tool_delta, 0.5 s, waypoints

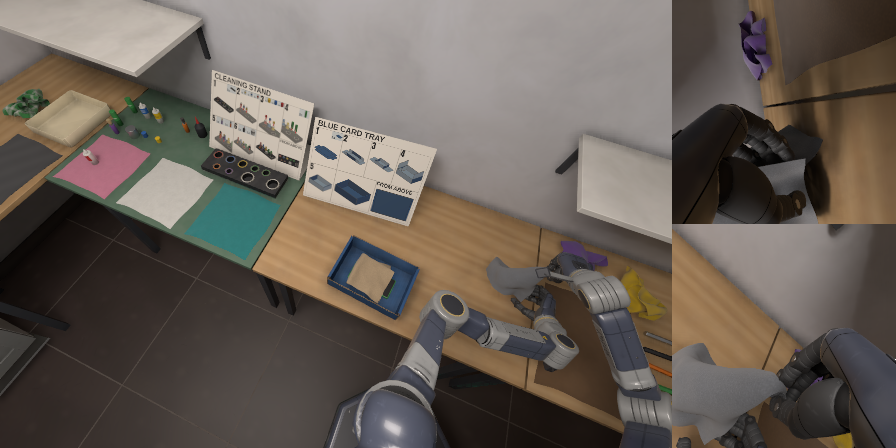R 647 805 317, 15 99 3, 39 -9 92, 0, tips 15 44 123, 21 57 126, 4 55 125, -12 50 122, -27 53 110. L 635 948 294, -29 67 68, -92 -1 -39, 28, tips 15 -25 125, 21 -69 125, 4 -69 126, -12 -69 122, -28 -71 109. Base. Camera 1004, 4 86 50, 100 -5 0

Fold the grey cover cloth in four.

R500500500500501502500t501505498i500493497m500499499r500501500l500500500 L495501500500500500487t500494500i500506500m500506500r500506500l500506500 B500500500
